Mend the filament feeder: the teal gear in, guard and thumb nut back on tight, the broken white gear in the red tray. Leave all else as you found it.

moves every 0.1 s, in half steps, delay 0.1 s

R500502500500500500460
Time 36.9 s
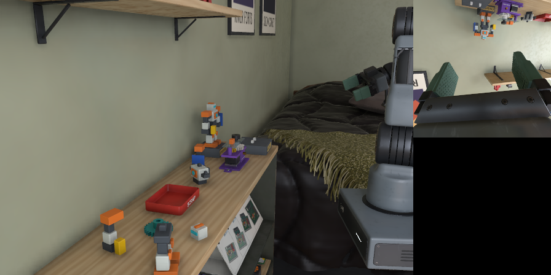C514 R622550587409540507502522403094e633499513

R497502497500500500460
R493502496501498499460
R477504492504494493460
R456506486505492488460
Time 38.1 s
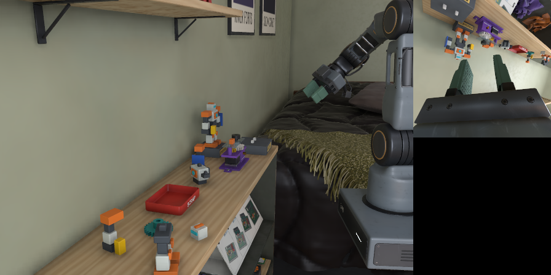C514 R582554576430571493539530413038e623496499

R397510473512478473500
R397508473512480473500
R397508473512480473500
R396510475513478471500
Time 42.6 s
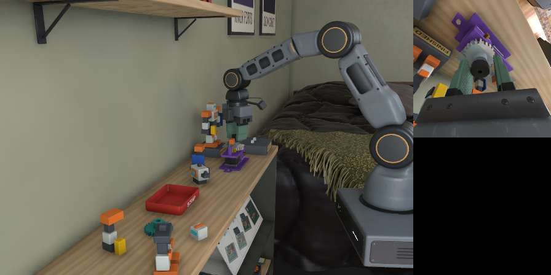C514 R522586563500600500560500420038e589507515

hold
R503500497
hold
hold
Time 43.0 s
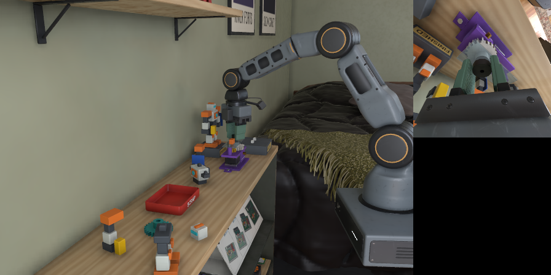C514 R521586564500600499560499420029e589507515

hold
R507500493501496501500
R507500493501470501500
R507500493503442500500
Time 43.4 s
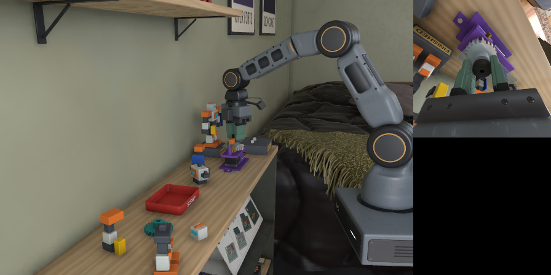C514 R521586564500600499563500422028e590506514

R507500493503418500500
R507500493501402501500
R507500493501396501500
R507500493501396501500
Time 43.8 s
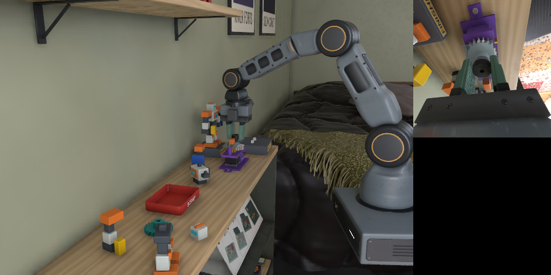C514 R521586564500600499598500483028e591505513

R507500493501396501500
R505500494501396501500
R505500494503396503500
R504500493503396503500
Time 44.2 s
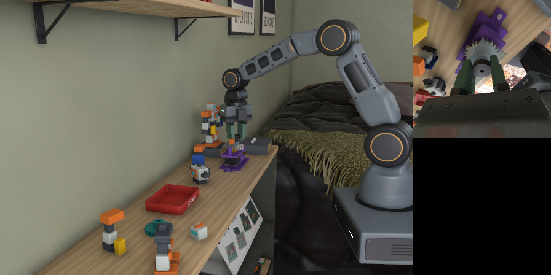C514 R521586564501600499588500547028e592505512

R504500493501396501500
R504500493500396500500
R504498493500394500500
R504498493500394500500
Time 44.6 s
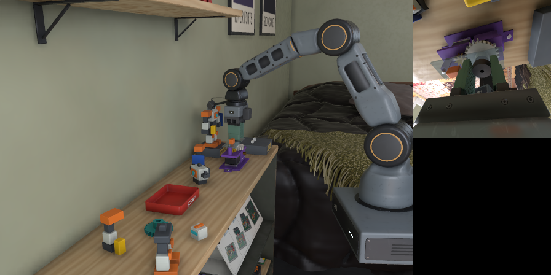C514 R521586564500600500531500595028e592504512

R504498493500396500500
R504498493500396500500
R505498491500396500500
R505498491500396500500
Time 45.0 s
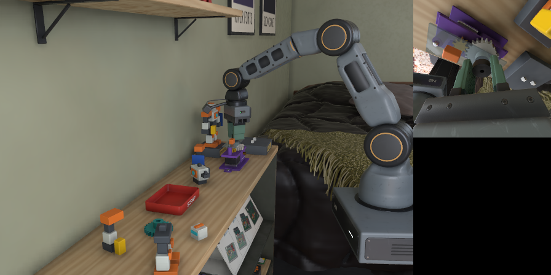C514 R521586564500600500456500590028e592504512

R505498491500396500500
R505498491501396501500
R505498491501396501500
R505498491501398501500
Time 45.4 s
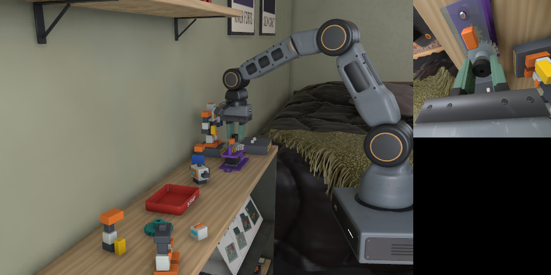C514 R521586564500600500406500535028e592504512

R505498491501408501500
R505498491501424501510
R505498491500454500509
hold
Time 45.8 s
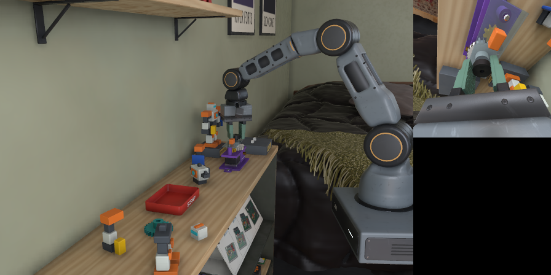C514 R521586564500600500403500475028e592504512

hold
R503500494501500501500
hold
hold
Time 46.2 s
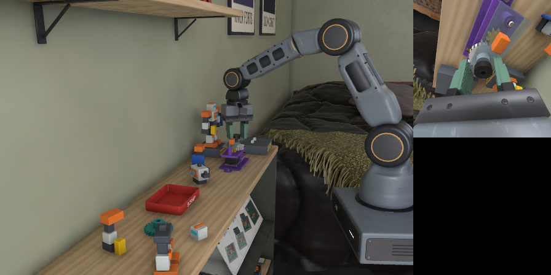C514 R522586563500600500404500472037e592504512

hold
hold
R501500499
hold
hold
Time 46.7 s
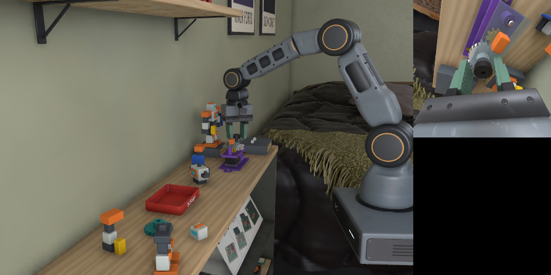C514 R522586563500600500404500472037e592504512

hold
R503500494500516500500
R503500494500536500500
R501500496500568500500
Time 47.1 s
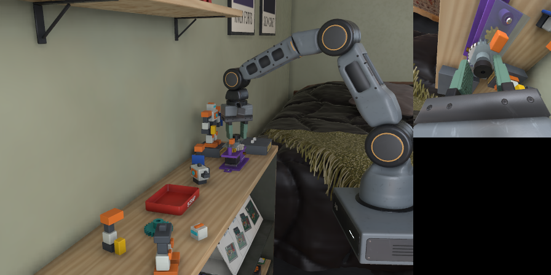C514 R522586563500600500402500480037e592505512

R503500497500596500500
R504500496500608500500
R503500494500610500500
R503500494500612500500
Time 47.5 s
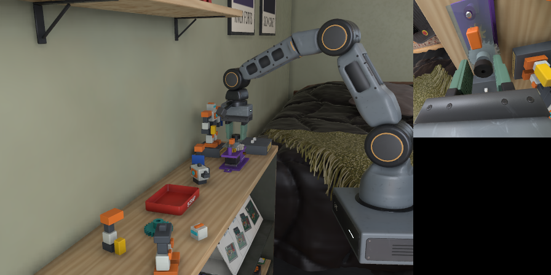C514 R522586564500600500412500547037e592504512

R503500494500612500500
R504500496500612500500
R501500496500612500500
R501500496500612500500
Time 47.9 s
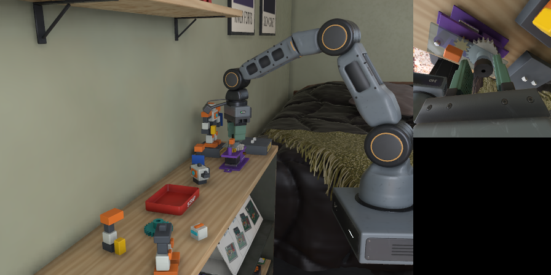C514 R522586564500600500475500597037e592504512

R503500494500610500500
R504498496500610500500
R503498494500612500500
R501500496500612500500
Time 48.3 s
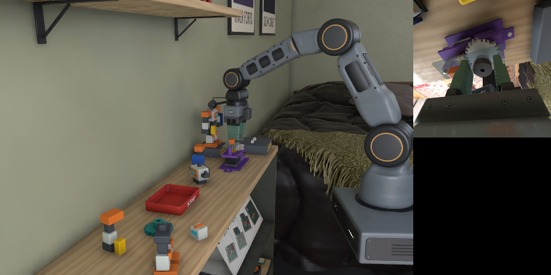C514 R522586563500600500563500578037e592504512

R501500496500610500500
R503500497499610501500
R504500496499612501500
R504500496500612500500
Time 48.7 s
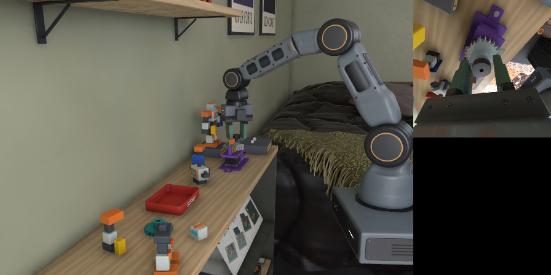C514 R522586564500600500598500518037e592504512

R501500496500612500500
R501500496500610500500
R503500494500610500500
R503500494500612500500
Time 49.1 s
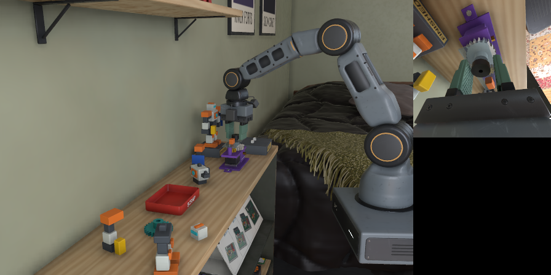C514 R522586564500600500580500440037e592504512

R501500496500604500500
R503500497500566500500
R503500497500524500500
hold
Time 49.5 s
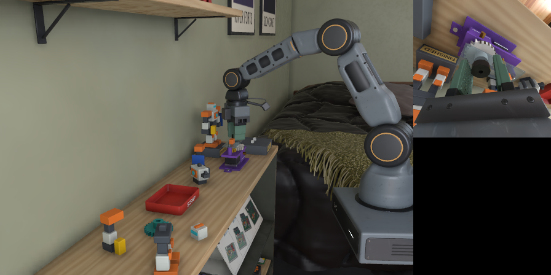C514 R522586564500600500532500405037e592504512

R503500494500500500463
R503500494
hold
hold
hold
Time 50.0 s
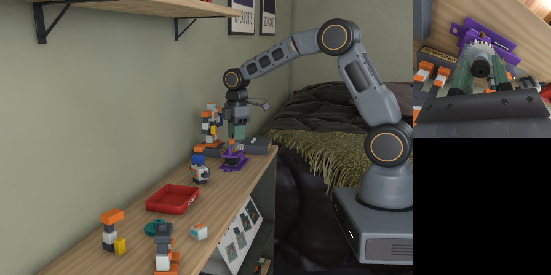C514 R522586564500600500531500405030e592504512

hold
R504500493500494500500
R504500493500468500500
R504500493500438500500
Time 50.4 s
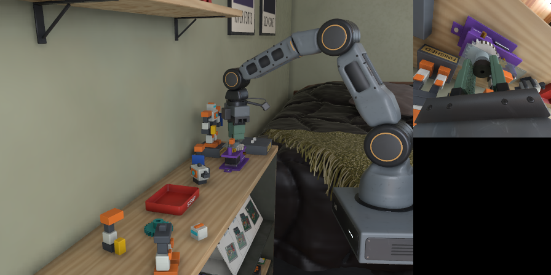C514 R522586564500600500536500407027e592504512

R502500491500412500500
R504500490501396501500
R504500490501388501500
R504500490503388500500
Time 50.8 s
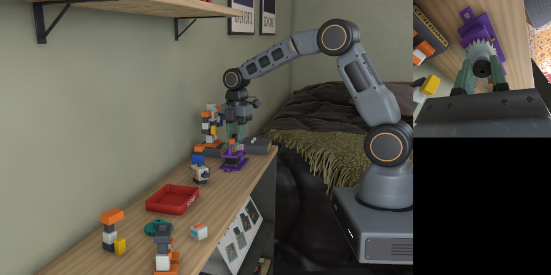C514 R521586564500600500586500448027e592504512

R505500491503388500500
R505500491500388500500
R505500491500388500500
R505500491500388500500
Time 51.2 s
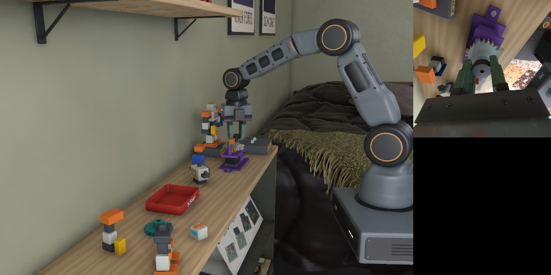C514 R521586564500600500593500537027e592504512

R505500491500388500500
R505500491500388500500
R505500491501388499500
R505500491503388500500
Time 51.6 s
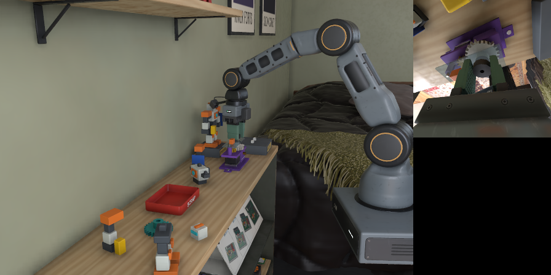C514 R521586564500600500546500589027e592504512

R505500491501388501500
R505500491501388499500
R505500491501388499500
R505500491501386499500
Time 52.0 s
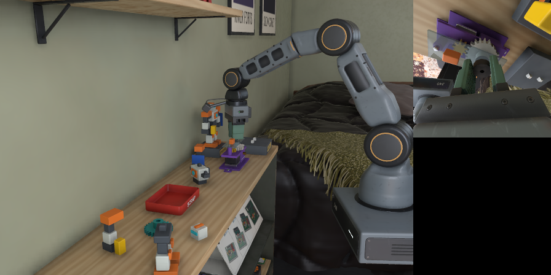C514 R521586564500600499466500594027e592504512

R505500491503386500500
R505500491503388500500
R505500491503388500500
R505500491503390500500
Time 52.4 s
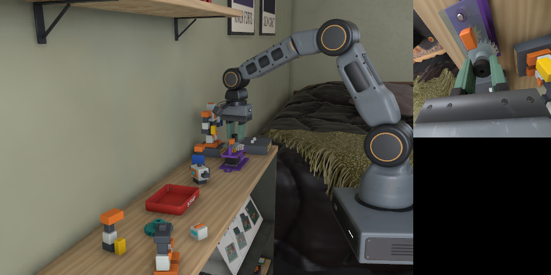C514 R521586564500600499404500529027e592504512

R505500491501402501500
R505500491501418501510
R505500491501452501500
R505500491501482501500
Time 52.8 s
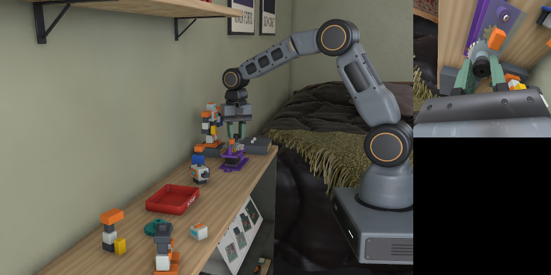C514 R521586564501600500403500475027e592504512

hold
hold
hold
hold
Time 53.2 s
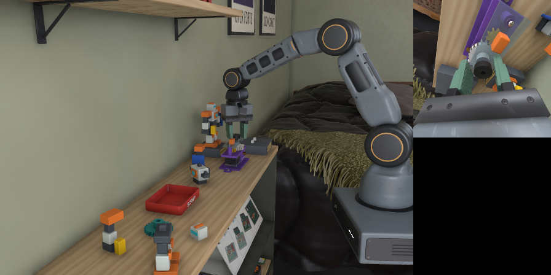C514 R522585563500600500404500472037e592504512

hold
R500502503500516500500
R499504504500538500500
R499504501499568501500
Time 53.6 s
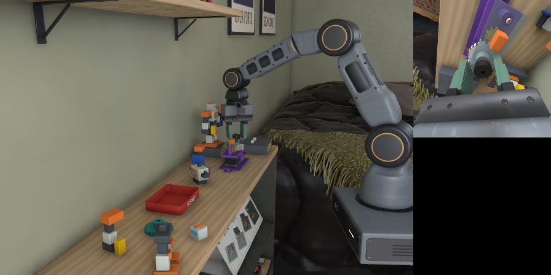C514 R522586564500600500402500480037e592505512

R501502499499594501500
R503500497500608500500
R503500497500612500500
R503500494500612500500
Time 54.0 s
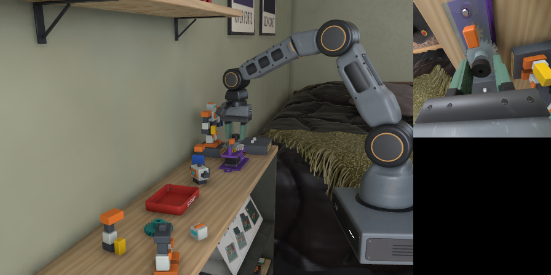C514 R521586565500600500412500547037e592505513

R503498494499612499500
R503498494499610499500
R503500494500610500500
R504500496500612500500
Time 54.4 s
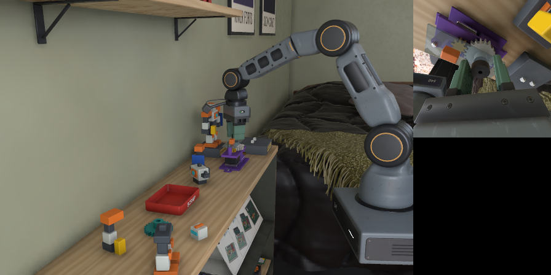C514 R521586565500600499475500597037e592505513

R503498494500612500500
R503498494500612500500
R503500494500610500500
R503500497500610500500
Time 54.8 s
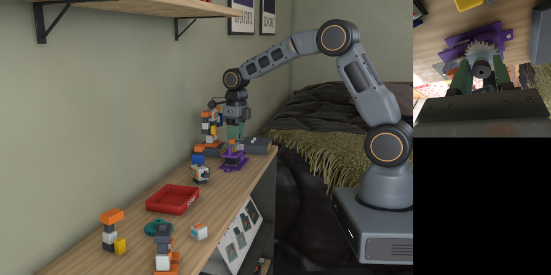C514 R521586564500600500562500578037e592505512

R503500497500612500500
R503500497499612501500
R503500494499612501500
R503500494499612499500
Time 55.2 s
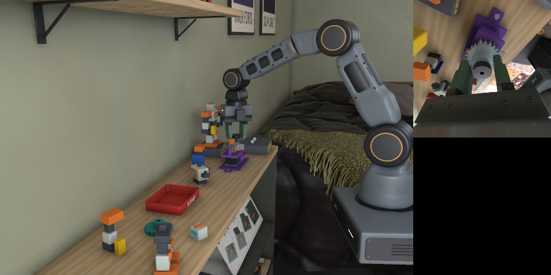C514 R521586564499600500600501507037e592504512

R501500496499610499500
R501500496500610500500
R504500496500612500500
R503500494500612500500
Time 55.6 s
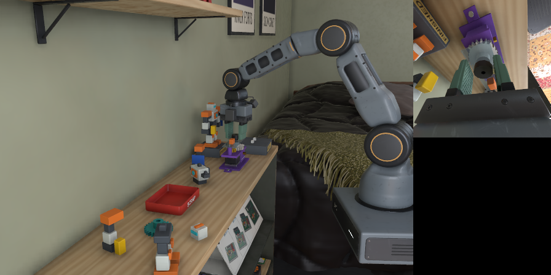C514 R521586564500600500580500440037e592505512

R501500496500604500500
R501500496500566500500
hold
hold
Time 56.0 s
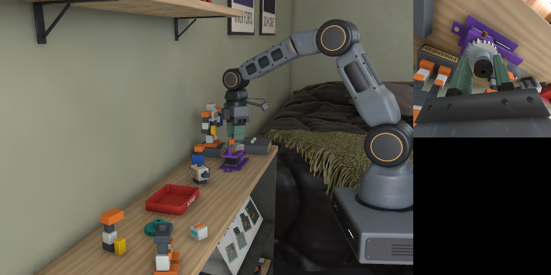C514 R521586564500600500531500405037e592505512

R504500496500500500463
hold
hold
hold
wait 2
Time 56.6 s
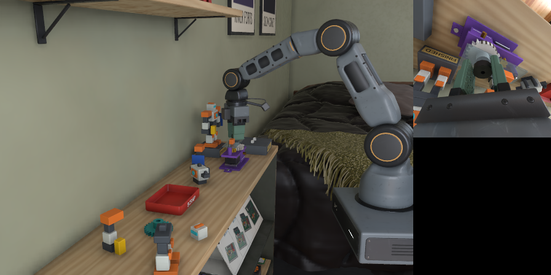C514 R521586564500600499531499405027e592505512

R501500499501494501500
R501500499501468501500
R501500499501438501500
R501500499501412501500
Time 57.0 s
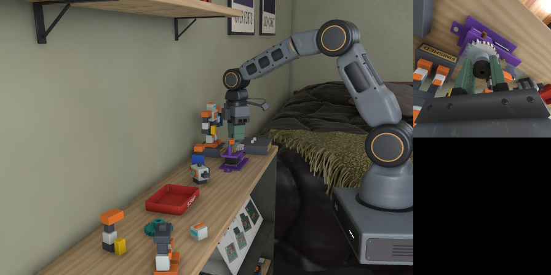C514 R521586564500600499541499409027e592505513

R501498499501396501500
R501498499501390501500
R501498499503390503500
R501498499503390503500
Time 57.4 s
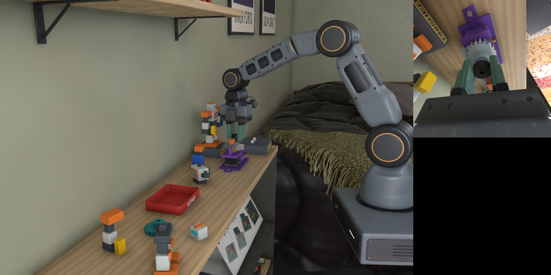C514 R521586564501600499595499468027e591505513

R501498499503390503500
R501498499502390504500
R501498499502388504500
R501498499502388504500
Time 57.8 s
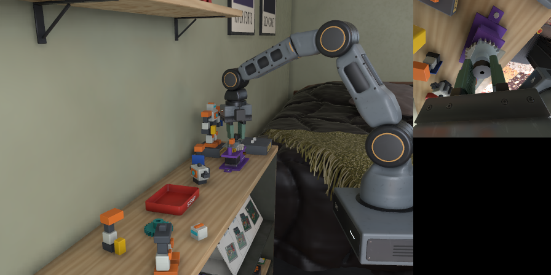C514 R521586564501600499593499537027e591505513

R501498499500390503500
R501498499500390503500
R501498499500390503500
R501498499500390503500
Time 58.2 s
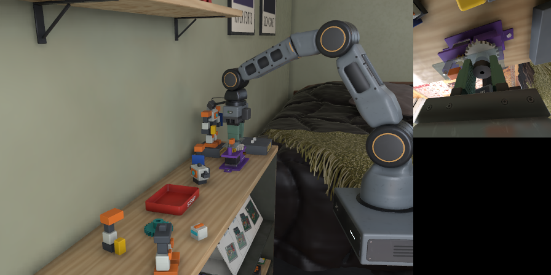C514 R521586564501600500526500597027e590506513

R503498500500388503500
R503498500500388503500
R503498500500390503500
R503498500500390503500
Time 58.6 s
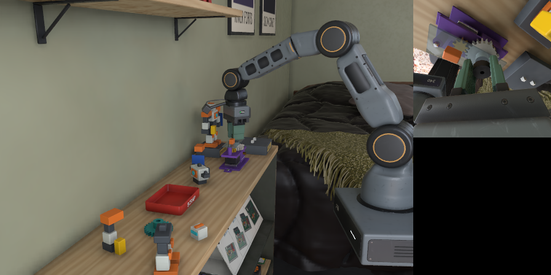C514 R521586564501600500447500585027e590506514

R503498500500390503500
R503498500499390501500
R503498500499392501500
R501498501499402501500
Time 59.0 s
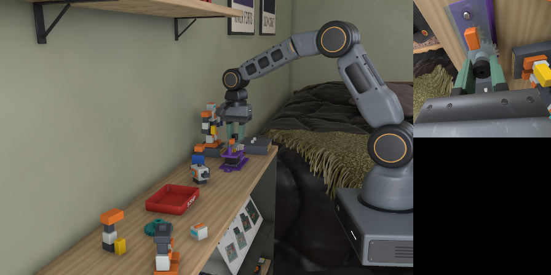C514 R521586564500600500404500529027e590506514

R501498501499420501510
R501498501499454501500
R501498501499484501500
hold
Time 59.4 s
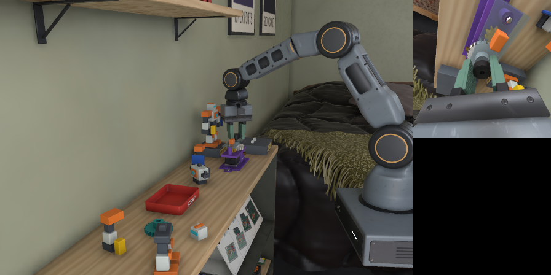C514 R521586564500600500404500473030e589507515

R500504497500500500500
hold
hold
hold
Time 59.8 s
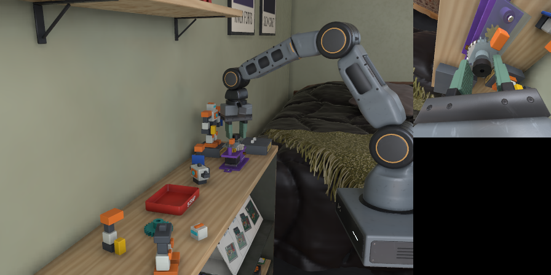C514 R521586564500600500404500472037e589507515

R503502497500516500500
R504502496500538500500
R504502496500568500500
R504500496500594500500
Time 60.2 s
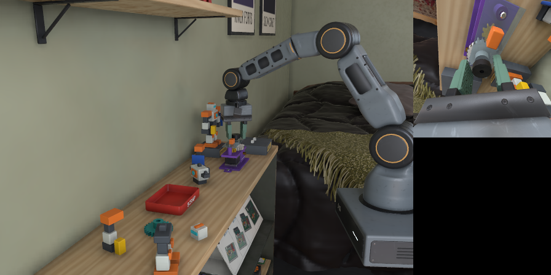C514 R521586564500600500400500499037e589507515

R504500496500608500500
R503500494500612500500
R501500496500612500500
R503500497500610500500
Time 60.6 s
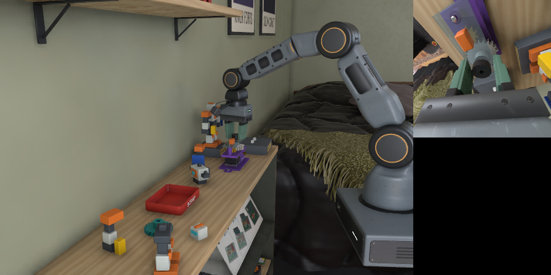C514 R521586564500600500424500564037e589507515

R504500496500610500500
R504500496500612500500
R503500494500612500500
R504500496499612501500
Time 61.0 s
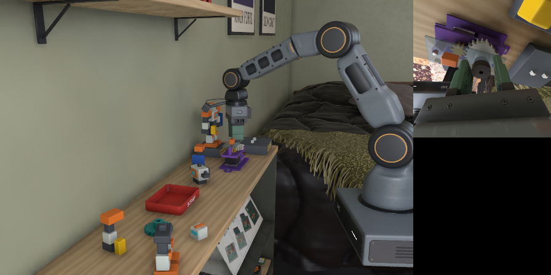C514 R521586564500600500495500600037e590506514

R504500496499610501500
R504500496500610500500
R503500494500612500500
R503500494500612500500
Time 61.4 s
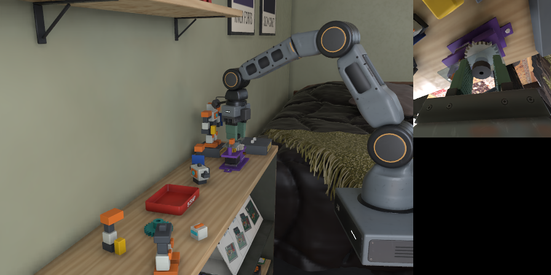C514 R521586564500600500570500572037e590506514

R504500496499612501500
R504500496499612501500
R504500496499610499500
R503500494499610499500
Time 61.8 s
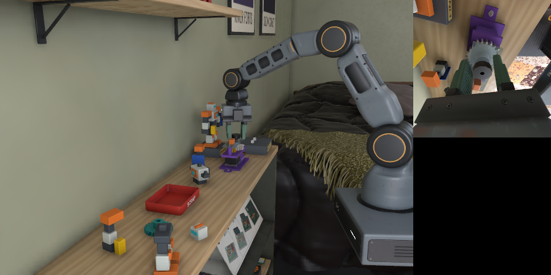C514 R521586564499600500600501497037e591506514

R503500494500612500500
R504498496500612500500
R504498496500610500500
R504500496500604500500
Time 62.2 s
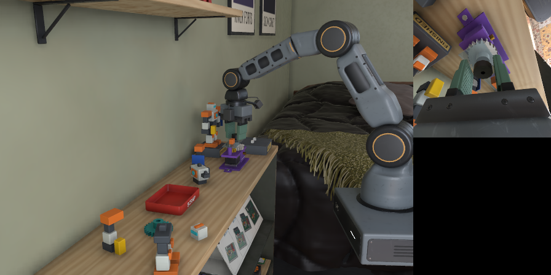C514 R521586564500600500566500425037e591506514

R503500494500566500500
R503500494501524501500
hold
R504500496500500500463
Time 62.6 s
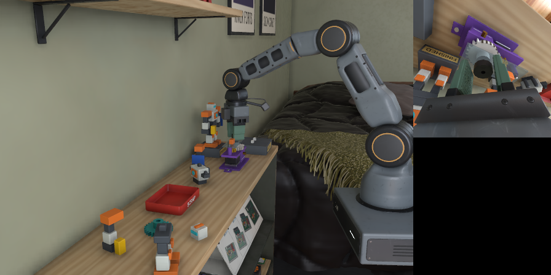C514 R521586564500600500531500405037e591505513

hold
hold
hold
hold
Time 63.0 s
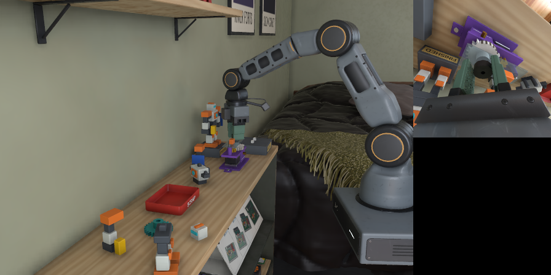C514 R521586564500600499531499405028e591505513

hold
R501500499501494501500
R501500499501468501500
R501500499501438501500
